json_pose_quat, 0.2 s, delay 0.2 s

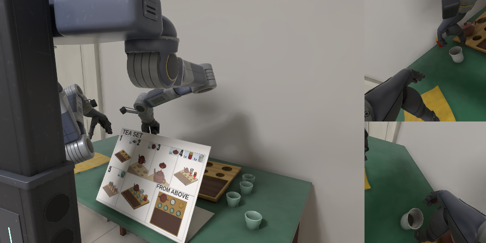R 528 89 116, 0 -1 -100, 95 30 0, 69, tips 15 5 124, 24 89 125, 6 89 125, -10 40 66, -21 39 59. L 422 291 155, 0 0 -100, -99 17 0, 96, tips 15 12 123, 21 -106 124, 4 -106 125, -13 -107 122, -28 -104 102. Base. Camera -430 -507 470, 90 39 -22, 40 -92 0
{"right": {"position": [0.528, 0.089, 0.116], "rotation": [0.004, 0.593, 0.805, -0.004], "gripper": 0.069, "thumb": [0.015, 0.005, 0.124], "index": [0.024, 0.089, 0.125], "middle": [0.006, 0.089, 0.125], "ring": [-0.010, 0.040, 0.066], "little": [-0.021, 0.039, 0.059]}, "left": {"position": [0.422, 0.291, 0.155], "rotation": [0.001, 0.643, -0.766, 0.001], "gripper": 0.096, "thumb": [0.015, 0.012, 0.123], "index": [0.021, -0.106, 0.124], "middle": [0.004, -0.106, 0.125], "ring": [-0.013, -0.107, 0.122], "little": [-0.028, -0.104, 0.102]}, "base": [0.000, 0.000, 0.000]}

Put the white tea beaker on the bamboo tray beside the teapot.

{"right": {"position": [0.528, 0.091, 0.109], "rotation": [0.001, 0.591, 0.807, 0.001]}, "left": {"position": [0.422, 0.290, 0.156], "rotation": [0.000, 0.643, -0.766, 0.000]}}
